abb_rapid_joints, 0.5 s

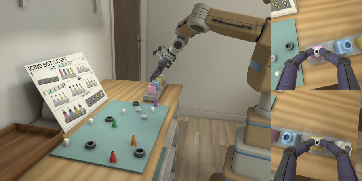R joints 105 -1 -119 58 -47 3 -134, 618 -58 125, 51 19 -84, 34 -94 0, 10, tips 0 -13 146, 0 14 147. L joints 108 3 -115 74 -62 -11 -108, 582 114 124, 55 3 -83, 1 -100 -3, 10, tips 0 13 146, 0 -13 146. Torso joints 457. Base. Camera 136 1178 425, 44 -85 -30, -89 -46 0
T_ROB_R: MoveAbsJ [105.3,-1.1,-118.6,58.0,-47.2,3.3,-133.6], vmax, fine, tool0;
T_ROB_R: g_MoveTo 10.2;
T_ROB_R: Set_thumb [0.0,-12.7,146.0];
T_ROB_R: Set_index [0.0,14.1,146.5];
T_ROB_L: MoveAbsJ [107.7,3.2,-115.3,74.2,-61.6,-10.9,-107.8], vmax, fine, tool0;
T_ROB_L: g_MoveTo 10.3;
T_ROB_L: Set_thumb [0.0,13.5,146.1];
T_ROB_L: Set_index [0.0,-13.4,146.5];
Set_torso [457.3];
Set_base [0.0,0.0,0.0];

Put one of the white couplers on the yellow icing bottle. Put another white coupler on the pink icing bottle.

T_ROB_R: MoveAbsJ [104.2,-1.2,-119.1,57.6,-46.4,2.7,-133.8], vmax, fine, tool0;
T_ROB_R: g_MoveTo 0.0;
T_ROB_R: Set_thumb [0.0,-10.1,145.3];
T_ROB_R: Set_index [0.0,8.7,144.6];
T_ROB_L: MoveAbsJ [106.7,3.1,-115.7,74.0,-60.8,-11.6,-108.0], vmax, fine, tool0;
T_ROB_L: g_MoveTo 0.0;
T_ROB_L: Set_thumb [0.0,11.0,144.9];
T_ROB_L: Set_index [0.0,-8.4,144.5];
Set_base [0.0,-0.1,0.0];
